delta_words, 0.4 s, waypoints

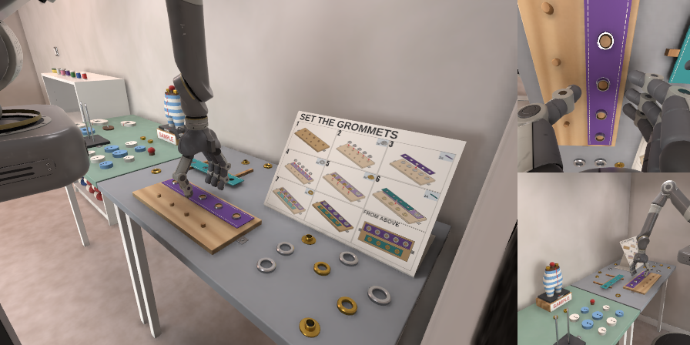R -161 370 723, 0 100 1, 68 -1 74, 70, tips 0 -47 176, 30 45 178, 0 45 178, -30 45 178. Camera 435, 1 41 91, 100 -1 0

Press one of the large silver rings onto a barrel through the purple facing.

R up 4 tipaway 0 open 1t500500500i500500500m500500500r500499500
